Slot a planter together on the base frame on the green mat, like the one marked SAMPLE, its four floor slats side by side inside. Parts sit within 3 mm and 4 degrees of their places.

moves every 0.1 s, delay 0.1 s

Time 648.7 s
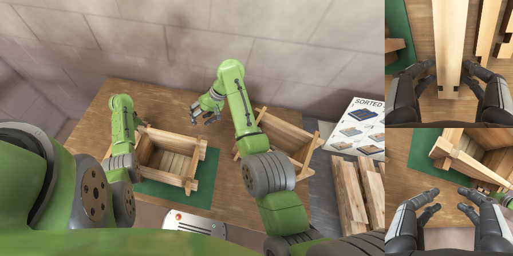C560 R507655349466594494408466483034t518475647i518525647m482525647r482475647e542603277 L426709360501600500403501525057t518536646i518464646m482464646r482536646e445633287 E513560

hold
hold
R495496500500503502500t500498500i500502500m500502500r500498500 L500499500t500495500i500505500m500505500r500495500
R488490501500508505500 L500500499
R478482502500514510500 Lm500505500
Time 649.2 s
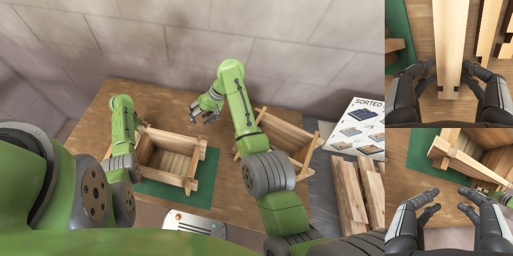C560 R504653349463593495408463488036t518473647i518526647m482526647r482474647e542603276 L426709360501600500403501525051t518533646i518466646m482466647r482533646e445633287 E513560

R470476503500518513500e499502494 Lt500495500i500505500m500505500r500495500e500499501
R464472505500521515500 Li500505500m500505500r500495500
R463472505501522516500 Lt500499500i500501500m500502500r500499500
R462472505503522517500 Lt500492498i500512497m500513497r500488497
R463473505504521516500 Lt500484496i500524493m500524493r500476493
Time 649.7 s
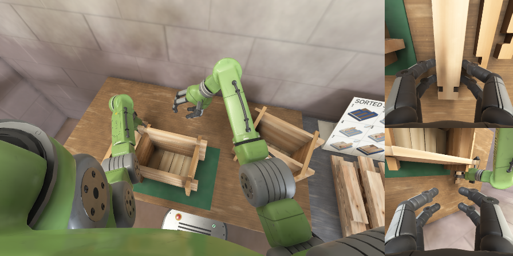C560 R488641352444582511419443516038t518473647i518527647m482527647r482473647e541604272 L426709360501600500403501525047t518531647i518468647m482468647r482531647e445633287 E513560

R467481504504517513500 Lt500479493i500531489m500531489r500469489
R472490504504513509500
R481499504503507505500 L501496500i500529490
R490504503 L501492500
R497504501 L501483500r500471490
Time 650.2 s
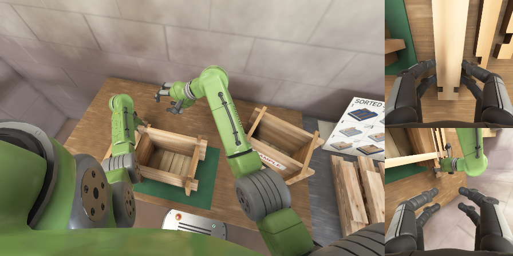C560 R473636356436571529435430530038t518473647i518527647m482527647r482473647e539608267 L426708361500600500403500525043t518529646i518470646m482470646r482529646e446633287 E513560

L501474502500500499500
L502462508499501495500
R501499498 L504453514497502491500
L504446521496503488500
L504443525495503486500
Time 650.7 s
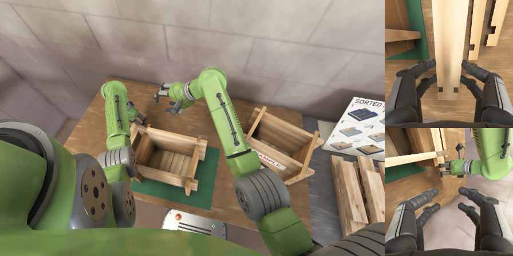C560 R472636356436571529435430529038t518473647i518527647m482527647r482473647e538608267 L427688366511599497404511527043t518529646i518470646m482470646r482529646e442626294 E513560

Re500499501 L505441526495504485500e482463543
L507441526495504485500e482459543
L513446523494504485500
L523452520494503485500
L538463515494503485500
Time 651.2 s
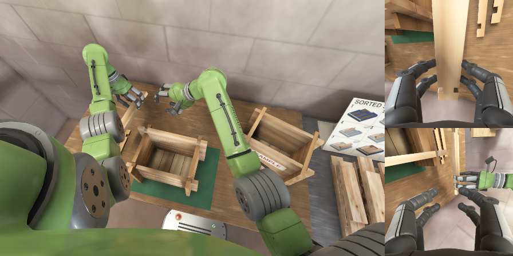C560 R473637356436571529435430529038t518473647i518527647m482527647r482473647e539608266 L434662378536592487413538531043t518529646i518470646m482470646r482529646e435606313 E513560

L550471512495504485500
L557476510494504485500
L558478509494503485500
Re499499502 L557479509494503486500e514483522
L554481508495503487500
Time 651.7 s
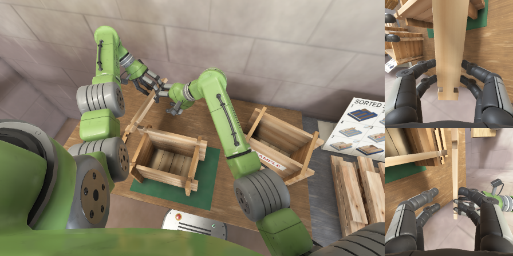C560 R472636356436571529435430529038t518473647i518527647m482527647r482473647e538607266 L462649385557578475428562531043t518529646i518470646m482470646r482529646e441592324 E513560

L541484506496502490500
L527488503497501493500
L513494499
L505497498
hold
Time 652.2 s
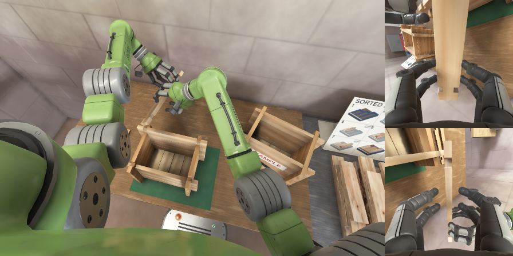C560 R472636356436571529435430529038t518473647i518527647m482527647r482473647e538607266 L474644387564571470436571529043t518529646i518470646m482470646r482529646e444587329 E513560

hold
hold
hold
L501499497
hold
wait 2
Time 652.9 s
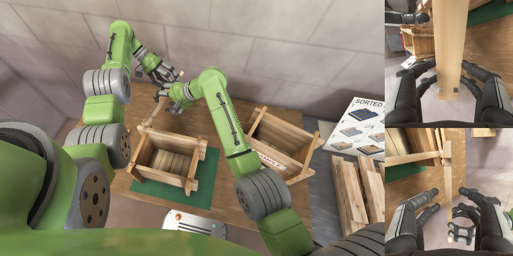C560 R472636356436571529435430529038t518473647i518527647m482527647r482473647e538607266 L474644387564571471436571530043t518529646i518470646m482470646r482529646e444588329 E513560

R494508502t500506500i500494500m500495500r500505500
R488515506
R486517507t500506500m500494500r500505500 L501499498
R489513506t500506500i500494500m500494500r500506500
R494507502501500501500t500506500i500494500m500494500r500505500
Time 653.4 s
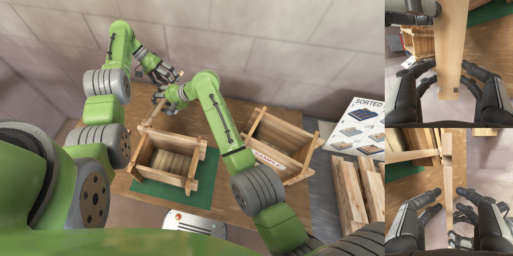C560 R467642359436571529435430529025t518480647i518521647m482521647r482479647e536608269 L475644387564571471436571529043t518529646i518470646m482470646r482529646e444588329 E513560

Rt500506500i500494500m500494500r500505500
Rt500506500i500494500m500494500r500506500
Rt500505500i500494500m500494500r500506500
Ri500494500m500494500r500506500
Rt500500499i500499499m500499499r500506499
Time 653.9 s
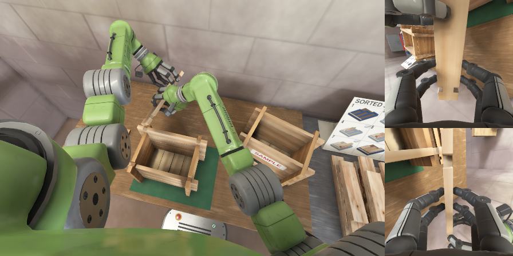C560 R467642359435571529436429529012t518486648i518514648m482514648r482486647e536608269 L475644387564571471436571530043t518529646i518470646m482470646r482529646e444588329 E513560

Rt500514494i500481491m500482492r500518492
Rt500526486i500465478m500465479r500534479
Rt500534478i500454466m500455466r500544466 Lt500485495i500522493m500523493r500478493
R501499498m500455467r500543468 Lt500495499i500508499m500508499r500492499
Rm500456468 L500498497t500501500i500499500m500499500r500501500
Rt501532480r500542469 L500498498t500501500i500499500m500499500r500501500
L500498498t500502500i500498500m500498500r500501500
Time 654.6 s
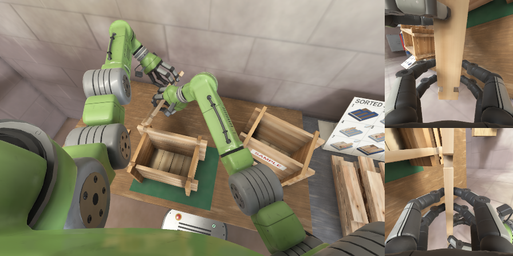C560 R467643359435570529436429529008t518489646i518513646m482513646r482489646e536608269 L474644387564571470436571529047t518531646i518468646m482468647r482532647e444587329 E513560

L498496499t500502500i500498500m500498500r500502500
L495492500t500506500i500495500m500495500r500506500
L489487502500499500500t500506500i500494500m500494500r500507500
R501499498500501500500e500499502 L483485501500496500500r500505500e490497500
R500498494500503498500e499503498 L477488495501490502500e488510484
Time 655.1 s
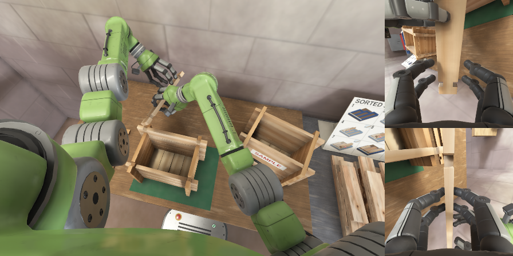C560 R467643359435571529436429529008t519489646i518513646m482512646r482488646e536608269 L471640388564571471435571529058t518537646i518463646m482463647r482537647e443585330 E513560

R499498490499505497500 L474496486502484504500i500499500
R497497483498509496500 L471501478502478505500
R496496476496513494500 L470506473501474506500
R495494471495517492500 L469508470500471506500
R495495468494520491500 L467510469499468507500
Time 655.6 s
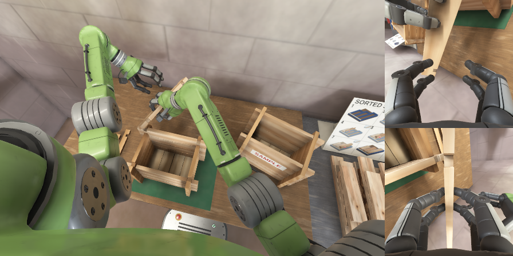C560 R465643351449578536437437545008t519489646i518513646m482512646r482488646e535609261 L455641379563578500422563501061t518538646i518462646m482462647r482538647e438600305 E513560

R494495467492522490500e489494486 L464511469498466507500
R493495466491522491500e486498492 L463511469497466508500e502514470
R493495466490522492500 L463512469496466507500
R494497467490522492500 L464512469496465507500
R494499466489523493500 L464512468495464507500
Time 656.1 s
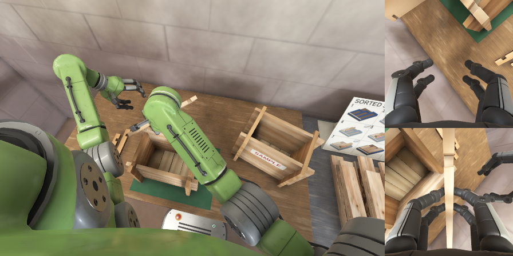C560 R463641336474589538450454573008t519489646i518513646m482512646r482488646e530607257 L437647366545585528428553455061t518538646i518462646m482462647r482538647e441608284 E513560

R494502466488523494500 L464510469494465507500
R494506467487522495500 L464511469493465506500
R494508468487522496500 L464512470493465505500
R494510468487522497500 L464512471492465504500
R495509468487522498500 L463511471492465503500
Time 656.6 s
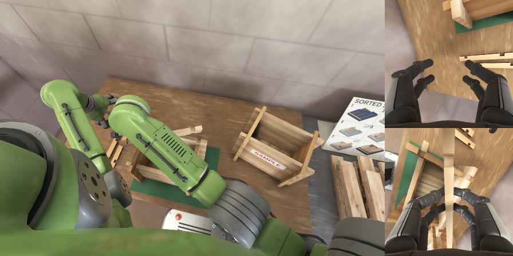C560 R460644317496597523485477596008t519489646i518513646m482512646r482488646e522597256 L415653350512592537471539412061t518538646i518462646m482462647r482538647e448613264 E513560

R495510468487522499500 L463511471491465502500
R495509468487522501500 L463512471491465501500
R496509471488521501500 L464513471491465500500
R498510477491516501500t499531481e498494501 L468515471492465499500e494518504
R499509485494510501500 L474519471492465498500e495520504
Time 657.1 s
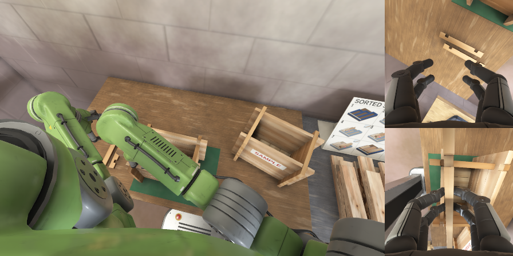C560 R457650302501600502521497598008t518489646i518513646m482512646r482488646e520593256 L395660335493597523530524408061t518538646i518462646m482462647r482538647e448615262 E513560

R500510492497505501500 L483527470492465497500
R500509497 L491534469492465496500
R501505499 L496537469493465495500
R501502499 L497537468494465494500
L497538468495466494500
